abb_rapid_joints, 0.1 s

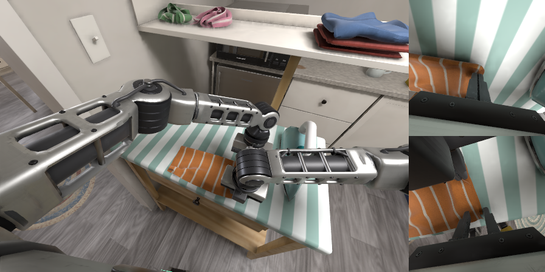R joints 66 28 -98 121 54 -88 114, 313 -68 881, 14 -5 -99, -30 -96 0, 30. L joints 78 -9 -105 59 97 -80 -129, 401 -83 883, -21 6 -98, -29 -96 0, 1. Torso joints 485. Base. Head 9 49. Camera 117 12 1355, 65 10 -75, 15 -99 0
T_ROB_R: MoveAbsJ [65.7,28.1,-98.4,121.1,53.5,-88.3,113.6], vmax, fine, tool0;
T_ROB_R: g_MoveTo 30.3;
T_ROB_L: MoveAbsJ [78.2,-9.2,-105.1,59.2,96.8,-80.4,-128.8], vmax, fine, tool0;
T_ROB_L: g_MoveTo 1.3;
Set_torso [484.5];
Set_base [0.0,0.0,0.0];
Set_head [8.7,48.6];

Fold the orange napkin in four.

T_ROB_R: MoveAbsJ [66.1,28.5,-98.0,122.0,54.1,-88.9,113.7], vmax, fine, tool0;
T_ROB_L: MoveAbsJ [78.2,-9.6,-105.2,58.6,96.8,-80.9,-128.8], vmax, fine, tool0;
T_ROB_L: g_MoveTo 0.0;
Set_base [0.0,-0.1,0.0];
Set_head [8.7,48.5];
